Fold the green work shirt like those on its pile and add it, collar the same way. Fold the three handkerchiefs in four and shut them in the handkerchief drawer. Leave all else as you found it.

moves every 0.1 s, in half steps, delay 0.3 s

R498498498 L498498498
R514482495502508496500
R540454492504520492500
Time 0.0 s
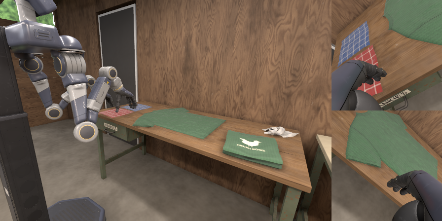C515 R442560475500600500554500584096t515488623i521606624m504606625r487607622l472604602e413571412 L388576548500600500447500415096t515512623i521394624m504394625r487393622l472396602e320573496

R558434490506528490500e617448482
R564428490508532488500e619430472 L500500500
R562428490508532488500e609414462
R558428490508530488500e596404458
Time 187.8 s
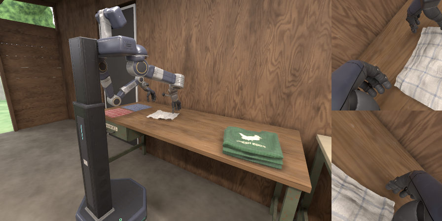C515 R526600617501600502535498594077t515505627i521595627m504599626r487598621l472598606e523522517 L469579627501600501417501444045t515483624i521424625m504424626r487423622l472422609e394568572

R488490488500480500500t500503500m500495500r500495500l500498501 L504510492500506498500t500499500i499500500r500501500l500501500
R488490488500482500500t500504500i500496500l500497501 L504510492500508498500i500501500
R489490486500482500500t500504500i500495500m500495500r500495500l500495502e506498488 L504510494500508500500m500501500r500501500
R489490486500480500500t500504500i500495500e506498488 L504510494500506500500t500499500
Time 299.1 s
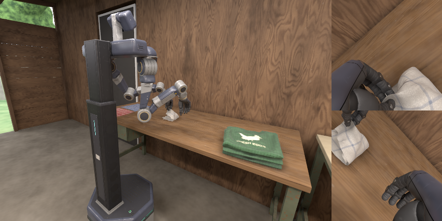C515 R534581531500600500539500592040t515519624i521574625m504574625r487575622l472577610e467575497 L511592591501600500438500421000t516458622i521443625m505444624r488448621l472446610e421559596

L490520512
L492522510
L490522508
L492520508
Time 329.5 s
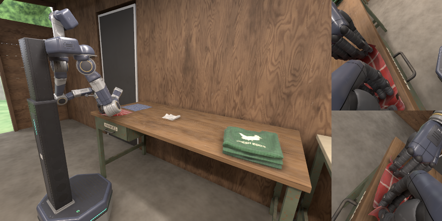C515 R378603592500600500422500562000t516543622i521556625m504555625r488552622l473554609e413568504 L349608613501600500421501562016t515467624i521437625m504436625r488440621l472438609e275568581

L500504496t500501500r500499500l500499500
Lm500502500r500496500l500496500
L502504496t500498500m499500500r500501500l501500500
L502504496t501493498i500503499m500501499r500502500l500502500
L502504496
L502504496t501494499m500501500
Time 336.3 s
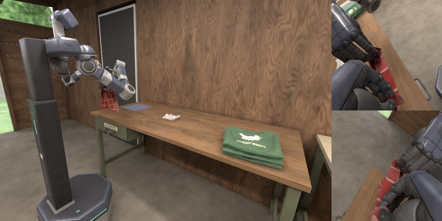C515 R380545593493599491421500562000t516543622i521556625m504555625r488552622l473554609e433541531 L352545614493599491421500562000t516458623i521443625m504443624r488447621l473445609e274532624

hold
hold
hold
hold
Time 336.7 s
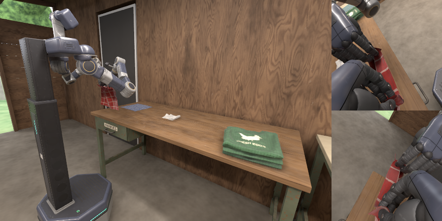C515 R379541592491599489421500562000t516543622i521556625m504555625r488552622l473554609e433540532 L352541614491599489421500562000t516458623i521443625m504443624r488447621l473445609e274529625

hold
hold
hold
hold
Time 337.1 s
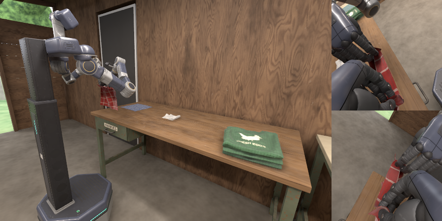C515 R379541592491599489421500562000t516543622i521556625m504555625r488552622l473554609e433540532 L352541614491599489421500562000t516458623i521443625m504443624r488447621l473445609e274529625

hold
hold
hold
hold
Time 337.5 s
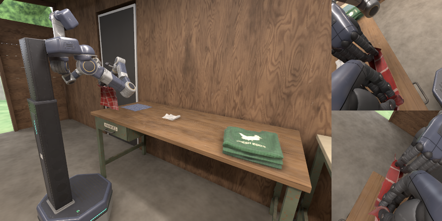C515 R379541592491599489421500562000t516543622i521556625m504555625r488552622l473554609e433540532 L352541614491599489421500562000t516458623i521443625m504443624r488447621l473445609e274529625

hold
hold
hold
hold
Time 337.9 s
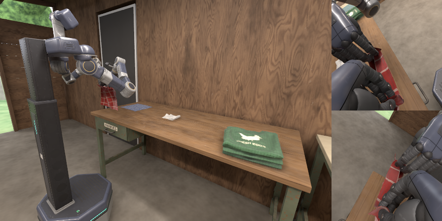C515 R379541592491599489421500562000t516543622i521556625m504555625r488552622l473554609e433540532 L352541614491599489421500562000t516458623i521443625m504443624r488447621l473445609e274529625

hold
hold
hold
R502508500502500498500 L502506500502500498500
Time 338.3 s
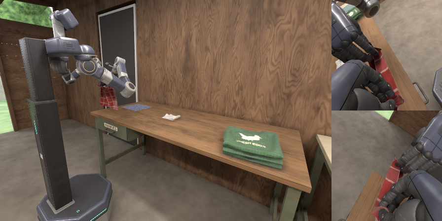C515 R379541592491599489421500562000t516543622i521556625m504555625r488552622l473554609e433540532 L352541614491599489421500562000t516458623i521443625m504443624r488447621l473445609e274529625

R504516502 L504516502
R504520502504500498500 L504520502504500498500
R504520504504500498500 L504520502
R504520502502500498500 L504520502504500498500
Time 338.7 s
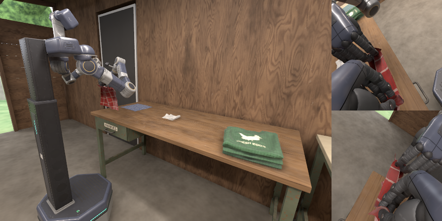C515 R380542593492599490421500562000t516543622i521556625m504555625r488552622l473554609e433541532 L352543614492599490421500562000t516458623i521443625m504443624r488447621l473445609e274530624

R506520504504500496500 L506520504504500496500
R506520504 L506520504
R506520504504500498500 L506520506504500498500
R508522506504500498500 L508520506504500498500
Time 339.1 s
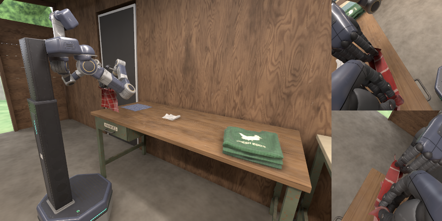C515 R381547594494600492421500562000t516543622i521556625m504555625r488552622l473554609e432543530 L354547616494600492421500562000t516458623i521443625m504443624r488447621l473445609e273533623

R508522508504500496500 L508520508504500496500
R508522510 L508522508504500496500
R510522510504500498500 L510522510
R512524510504500496500 L512522512504500498500e502506498
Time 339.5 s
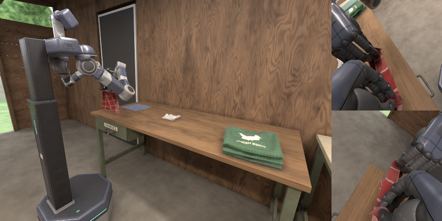C515 R383552596496600495421500562000t516543622i521556625m504555625r488552622l473554609e432546528 L355552618496600495422500562000t516458623i521443625m504443624r488447621l473445609e273536621

R512524512504500496500 L512524512504500496500e500504498
R512522512504500498500 L512524512504500496500
R513522515504500498500 L513522515
R513524517 L513524515504500498500
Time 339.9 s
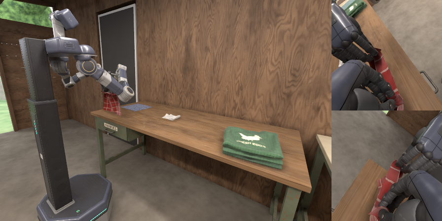C515 R385558599498600497421500562000t516543622i521556625m504555625r488552622l473554609e431547526 L358558621498600497421500562000t516458623i521443625m504443624r488447621l473445609e274537620

R513526517502500498500 L513524517
R513524517 L515524517502500498500
R515524517502500498500 L515524517502500498500
R517524519 L515524519
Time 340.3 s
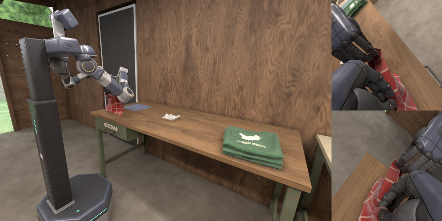C515 R388562603499600499421500562000t516543622i521556625m504555625r488552622l473554609e430549526 L360563624499600499421500562000t516458623i521443625m504443624r488447621l473445609e276539620

R517522519 L517522521
R517522521502500500500 L517522521
R517522521 L517522521
R517522519 L517522521
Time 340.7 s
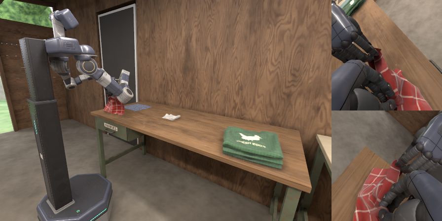C515 R391568607500600500421500562000t516543622i521556625m504555625r488552622l473554609e429549526 L364568629500600500421500562000t516458623i521443625m504443624r488447621l473445609e279540621

R517522521e504490510 L517522521
R517520521 L517520519
R517520521 L517520519
R517520519 L517520521e520492509
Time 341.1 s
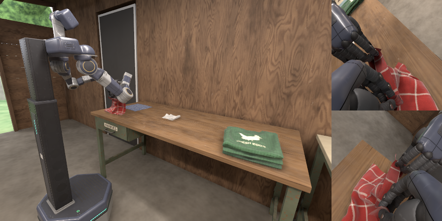C515 R395573613500600500421500562000t516543622i521556625m504555625r488552622l473554609e429548528 L368573634500600500421500562000t516458623i521443625m504443624r488447621l473445609e283540622

R517518519 L517518521e522490511
R515518519 L515518519
R515518519 L515518519
R515516519500500500500 L515516519
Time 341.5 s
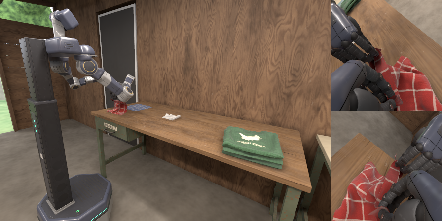C515 R399578617500600500421500562000t516543622i521556625m504555625r488552622l473554609e429547530 L372578639500600500421500562000t516458623i521443625m504443624r488447621l473445609e287539623

R515516519 L515514517
R515516517 L515516517
R515516517 L515516519
R515516517 L515514519
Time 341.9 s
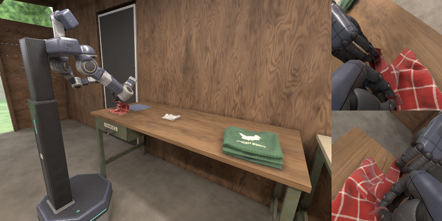C515 R403583623500600500421500562000t516543622i521556625m504555625r488552622l473554609e428545534 L376583644500600500421500562000t516458623i521443625m504443624r488447621l473445609e292539624

R513514517 L513512515
R508506508 L508508506
R502500500 L502502500
hold
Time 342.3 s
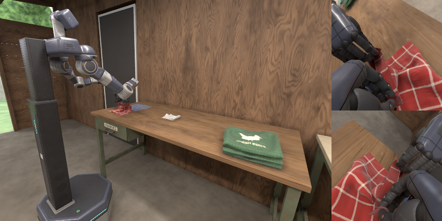C515 R406586627500600500421500561000t516543622i521556625m504555625r488552622l473554609e426543537 L379586648500600500421500562000t516458623i521443625m504443624r488447621l473445609e297538625

hold
hold
hold
B506500500
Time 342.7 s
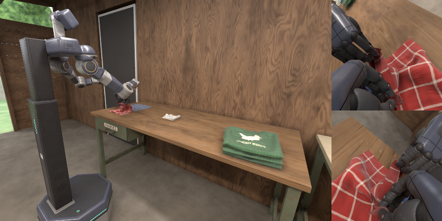C515 R407587628500600500421500561000t516543622i521556625m504555625r488552622l473554609e426543538 L380587649500600500421500562000t516458623i521443625m504443624r488447621l473445609e298538625

B517499499
B529498499
B538498498
B543498498
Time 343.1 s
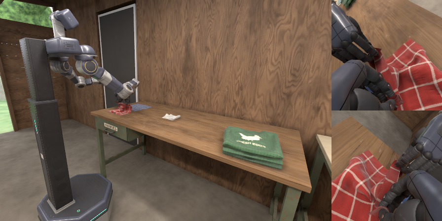C515 R410586630500600501421500562000t516543622i521556625m504555625r488552622l473554609e428543540 L382586652501600501422500562000t516458623i521443625m504443624r488447621l473445609e300538628

R502500500 B544498498
B542498499
B536498499
B526498499
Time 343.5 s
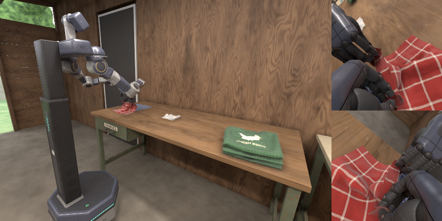C515 R422587644500600500422500562000t516543622i521556625m504555625r488552622l473554609e440543553 L395587665500600500422500562000t516458623i521443625m504443624r488447621l473445609e313538641

B515499499
hold
hold
hold
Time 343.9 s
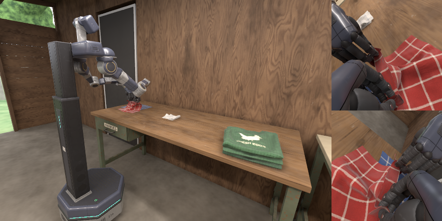C515 R431587653500600500422500562000t516543622i521556625m504555625r488552622l473554609e449543562 L404587674500600500422500563000t516458623i521443625m504443624r488447621l473445609e321538651

hold
hold
hold
hold
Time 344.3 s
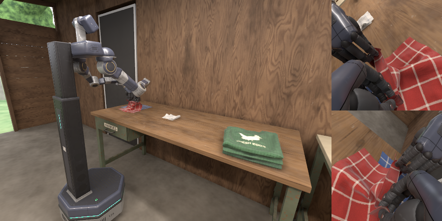C515 R430587651500600500422500562000t516543622i521556625m504555625r488552622l473554609e448543562 L402587673500600500422500563000t516458623i521443625m504443624r488447621l473445609e321538651

hold
hold
hold
hold
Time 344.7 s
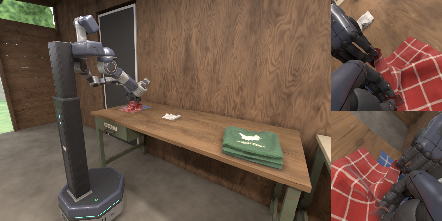C515 R430587652500600500422500562000t516543622i521556625m504555625r488552622l473554609e449543562 L403587674500600500422500563000t516458623i521443625m504443624r488447621l473445609e321538651

R494500492 L494500492
R489500486500498500500 L489500484500498500500
R487500481 L487500479
R489500482 L487500481
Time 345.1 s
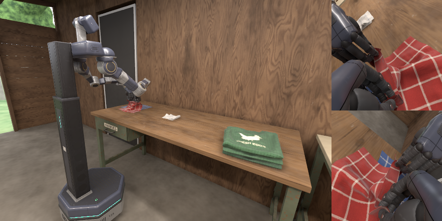C515 R429587651500600500422500562000t516543622i521556625m504555625r488552622l473554609e449544561 L402587673500600500422500562000t516458623i521443625m504443624r488447621l473445609e320538650

R489504482 L487502483
R487504481 L487504483
R487504481 L487506481
R487506479 L487506479
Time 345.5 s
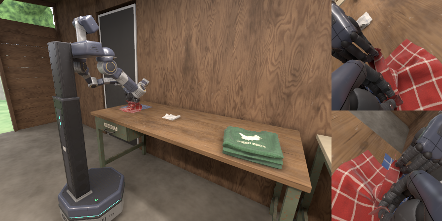C515 R427588648500600500421500562000t516543622i521556625m504555625r488552622l473554609e449546558 L400588670500600500421500562000t516458623i521443625m504443624r488447621l473445609e316541649

R485508479 L485508479
R485510479 L485510479
R487512479 L485512479
R487514479 L485512479
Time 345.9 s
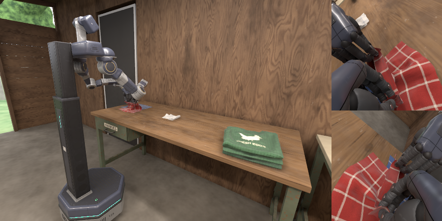C515 R424589644500600500421500562000t516543622i521556625m504555625r488552622l473554609e448550555 L397589666500600500421500562000t516458623i521443625m504443624r488447621l473445609e312544646

R485514479 L487512479
R485514479 L487514479e486506491
R487516481 L487516481
R487518481 L487518481
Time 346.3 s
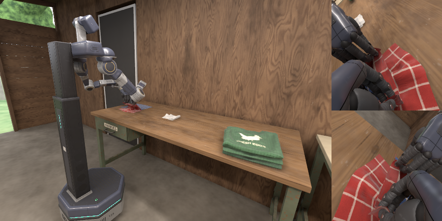C515 R421592640500600500421500562000t516543622i521556625m504555625r488552622l473554609e447553551 L393592662500600500421500562000t516458623i521443625m504443624r488447621l473445609e309547643

R487518481 L487518481
R489518484 L489518484
R491518486 L491520484
R491520486 L491520486
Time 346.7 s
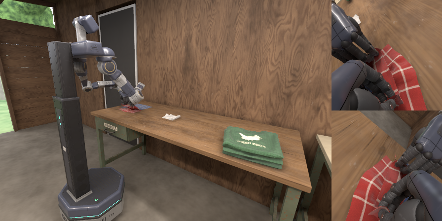C515 R418596637500600500421500562000t516543622i521556625m504555625r488552622l473554609e445557547 L391596658500600500421500562000t516458623i521443625m504443624r488447621l473445609e305549640

R491520486 L491520486
R491520486 L490520488
R491522486e498506490 L490520488
R492520488 L492518488
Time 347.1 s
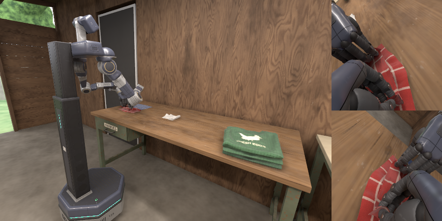C515 R416601634500600500421500562000t516543622i521556625m504555625r488552622l473554609e443559544 L389601655500600500421500562000t516458623i521443625m504443624r488447621l473445609e303552637

R496510492 L496510492
L498502496
L498500498
hold
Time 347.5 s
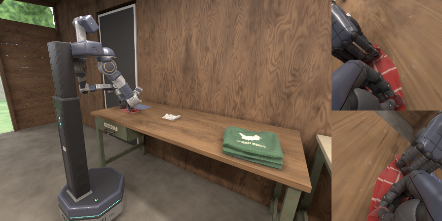C515 R414605632500600500421500562000t516543622i521556625m504555625r488552622l473554609e442561542 L387605653500600500421500562000t516458623i521443625m504443624r488447621l473445609e302554634

R500500498 L500500498
R500510498 L500508498
R500518498 L500516498
R500512496t500502500i500497499m500501500r500501500l500501500 L498512500t500497499i500503499m501500500r500499500l500499500
R502504496t500495501i500502500m500504500r500506500l499506500 L496504500t499505501i500498500m500497501r500494500l499494500
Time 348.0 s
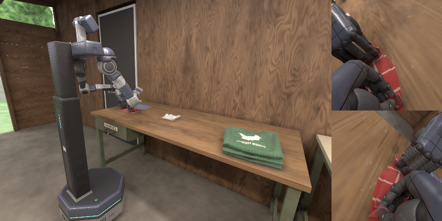C515 R414606632500600500421500562000t516543622i521556625m504555625r488552622l473554609e442561542 L387606653500600500421500562000t516458623i521443625m504443624r488447621l473445609e302555634

R504502494t499490502i500505501m500506501r500509500l499509500 L494502502t499509502i500495501m500495501r500491500l499492500
R504500494t499490502r500508500 L494502502t499510502l500493500
R504500496t500490501i500507500m500505500r500507500l500506500 L494500502t500508501i500493500m500494500r500494500l500494500
R504502496t500492501i500506500m500503500r500504500 L496502502i500494500r500497500
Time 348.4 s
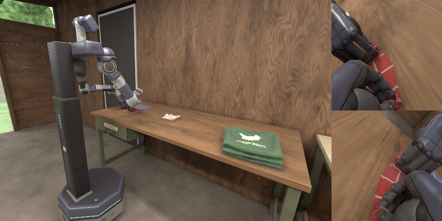C515 R415608631500600500421500562004t515539623i521558625m504558625r488557622l472559609e441561541 L386607654500600500421500562006t515462624i521442625m504441625r488441621l472440609e303555633

R504502494t500490500i500508500m500504500r500504500l501505500 L496502502t500506500i500492500m500496500r500496500l500496500
R504500494t500490500i500507500m500504500r500503500 Lt500507500i500492500m500497500l500497500
R506500494t500490500i500508500m500504500r500504500l500504500 L496500500t500509500i500492500m500496500r500496500l500496500
R506500494t500491500i500508500m500505500r500505500l500505500 L496500502t500509500i500492500m500495500r500496500l500496500
